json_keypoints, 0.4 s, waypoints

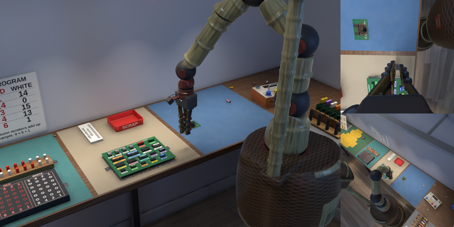R 431 124 100, 0 -2 -100, -98 21 0, 12. Base. Camera -520 1213 990, 60 -63 -49, -73 -69 -1
{"arm": {"points": [431.5, 125.7, 219.9, 446.9, 120.5, 99.9, 415.8, 127.0, 99.9]}, "base": [0.0, 0.0, 0.000]}

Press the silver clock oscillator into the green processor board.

{"arm": {"points": [464.4, 274.4, 219.0, 474.1, 272.3, 99.0, 454.5, 277.2, 99.0]}}
